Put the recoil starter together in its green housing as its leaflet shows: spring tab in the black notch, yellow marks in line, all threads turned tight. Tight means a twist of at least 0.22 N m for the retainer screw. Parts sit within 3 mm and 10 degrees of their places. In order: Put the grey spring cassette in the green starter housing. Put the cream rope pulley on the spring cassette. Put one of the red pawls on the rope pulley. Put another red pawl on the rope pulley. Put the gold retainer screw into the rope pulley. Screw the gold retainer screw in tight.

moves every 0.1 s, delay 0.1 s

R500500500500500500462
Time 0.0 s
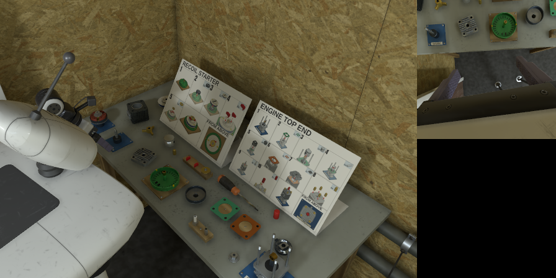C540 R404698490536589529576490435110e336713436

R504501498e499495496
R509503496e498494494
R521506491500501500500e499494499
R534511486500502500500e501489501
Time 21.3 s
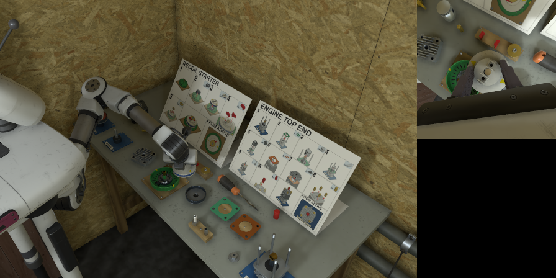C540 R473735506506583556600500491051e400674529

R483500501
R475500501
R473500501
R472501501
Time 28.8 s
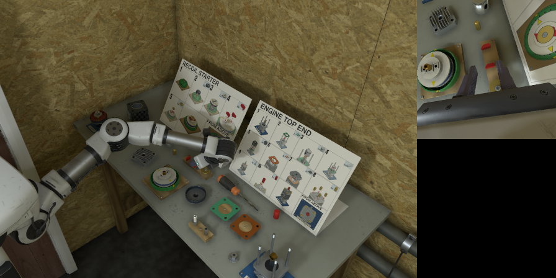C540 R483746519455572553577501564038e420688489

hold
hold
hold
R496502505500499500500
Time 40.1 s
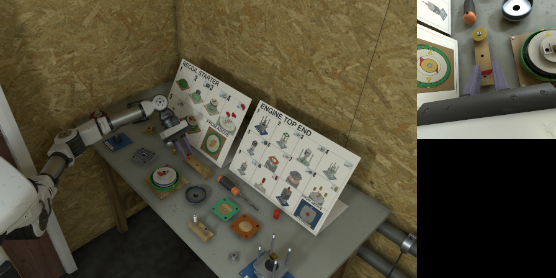C540 R474745528550572452431500428023e370717512

R486484481500463499500
R486486479500461499500
R486489479499462499500
R487491480499464500500
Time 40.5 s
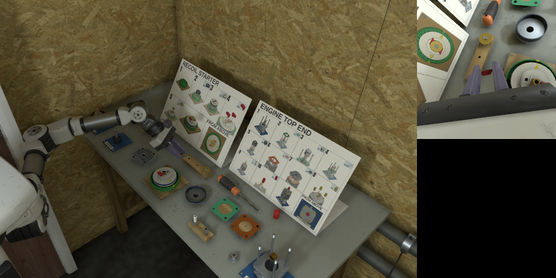C540 R469739521567572484476501403023e345711510

R488493482499466500500
R488496483499467500500e489455488
R488497484499468500500e497486496
R487499486499467500500e506505503
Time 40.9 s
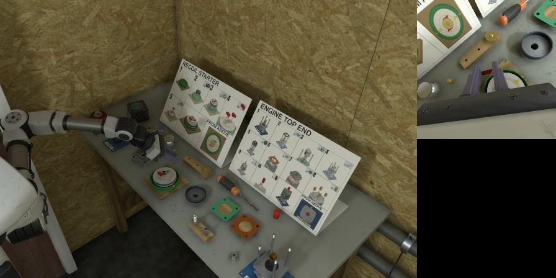C540 R464737513567572517524501403023e335691505

R487501487499466500500e517499505
R489506488500471500500
R493510492500482499500
R497511497500491500500
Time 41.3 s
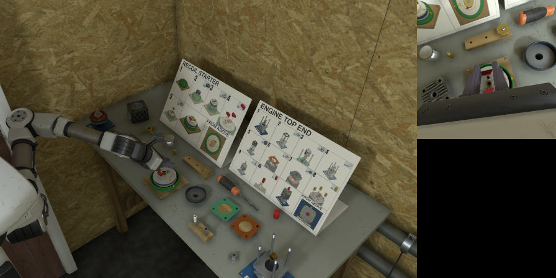C540 R459738508554572543562501421023e340690506

hold
hold
hold
R500502500
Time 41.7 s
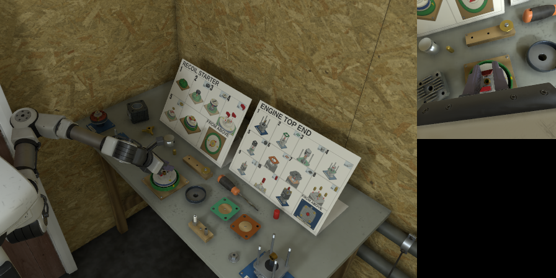C540 R459740507552572546566501424023e342690507

R501504500
R501506500
R500508500500499500500
R500509500
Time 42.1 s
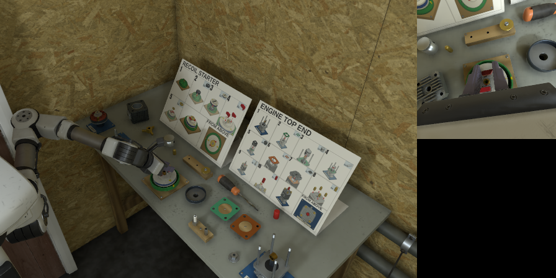C540 R459742508552572546566501424023e343691507

R500507500
R500504500
hold
hold
R500502500499500500510
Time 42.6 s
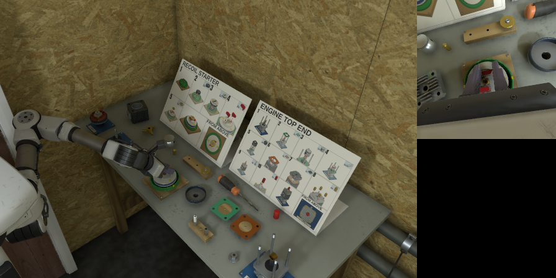C540 R459744508552572546566501425023e343693508

hold
hold
hold
hold
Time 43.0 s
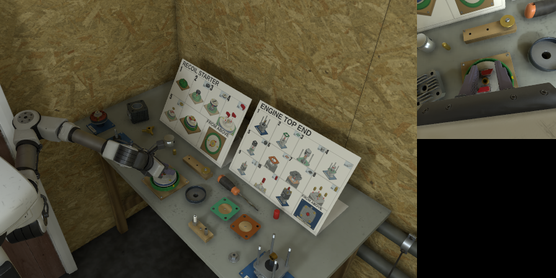C540 R459745508552572546566500425033e343693508

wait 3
R500495500
R501490500500499501500
R506486502497494504500
R514486503494488507517
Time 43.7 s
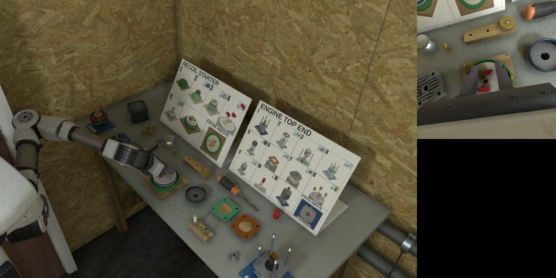C540 R459743508551572546567500425033e343692508

R524490504488479510500
R531494505483471512500
R535499505480467512500
R536502505479467511500
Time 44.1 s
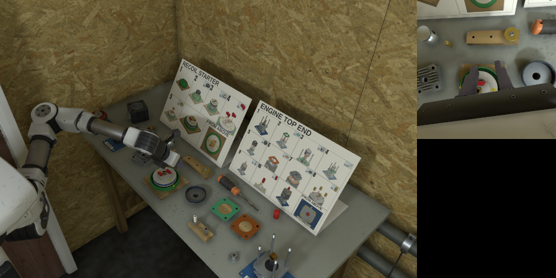C540 R468738509529585544584499447035e364686508

R535505506478467508500
R535508506477467505500
R533511506478468502500
R529515506481472499500
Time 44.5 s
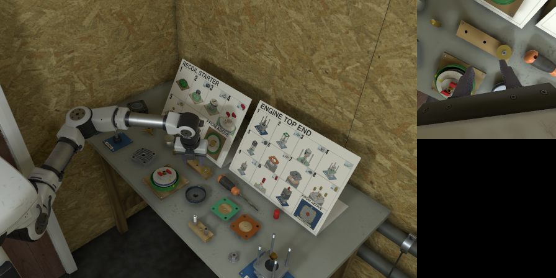C540 R482740511502598521600500492050e392689505

R520517505487481498500
R511516503493490498500
R504510502498496499500
hold
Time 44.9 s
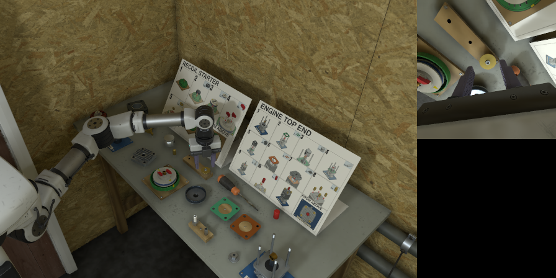C540 R491746513500600500598500521050e403697502

hold
hold
R500504500
R501509500
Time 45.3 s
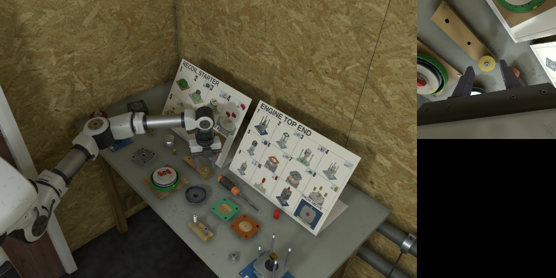C540 R491747513500600500598500522050e403697502

R500511500
R500509500
hold
hold
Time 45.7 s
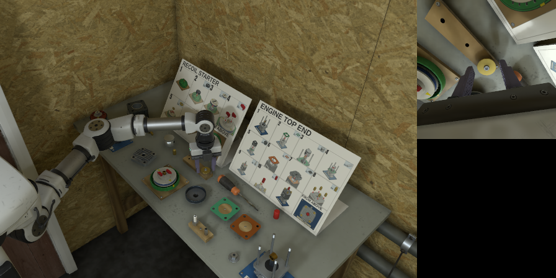C540 R492751513500600500598500522050e402699503

R500500500
hold
R500500500500500500460
R500500500500500500460
R500500500500500500460
hold
R500500500500500500460
R500500500500500500465
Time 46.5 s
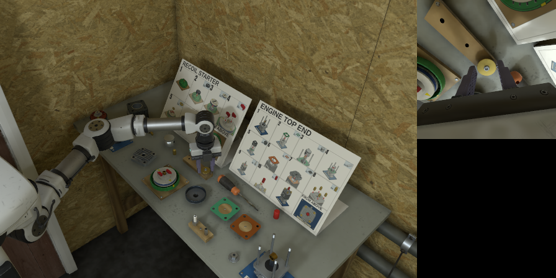C540 R492751513500600500598500522035e402699503

R500499500
R500492500
R499485500500499500500
R491479498500495500500
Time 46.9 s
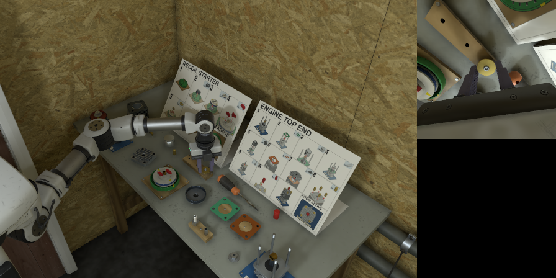C540 R492750513500600500598500522035e402699503

R481476495500489500500
R466476491499481500500
R454477487499475500500
R446482485499471501500
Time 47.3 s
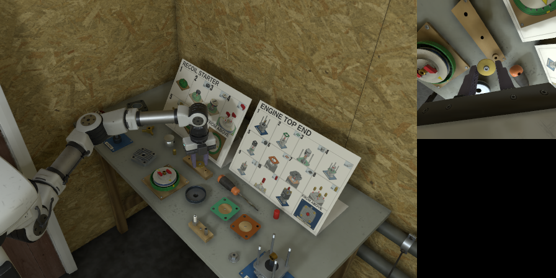C540 R484741511501600500593499536035e395693505

R445486485499469501500
R451494486499472501500
R460501488500478501500
R474508492499486501500
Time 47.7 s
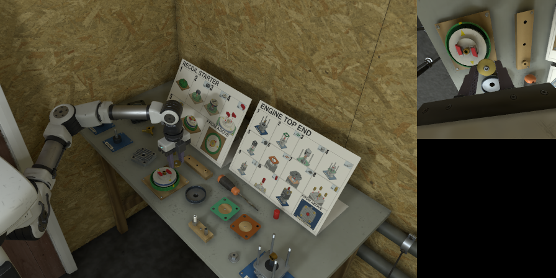C540 R463735505501600500571499571035e373687508

R487512496499493500500
R496509499
R499504500
R500500500500500500500
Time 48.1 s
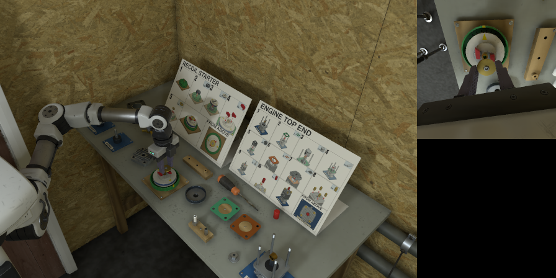C540 R456739503500600500561500579035e366687509

hold
hold
R497501502500494500500
R494501505500489500500
R493502505500488500500e493503501
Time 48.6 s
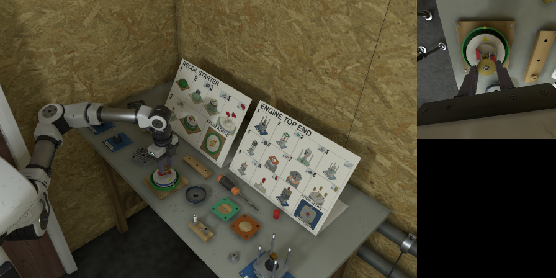C540 R455739503500600500556500583035e366687509

R495503503500490500500e496503501
R498505501500493500500
R500506500
R500506500
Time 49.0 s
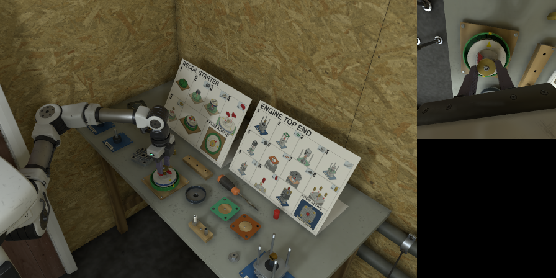C540 R453741504500600500545500589035e363688509

R500505500
R500503500
hold
hold
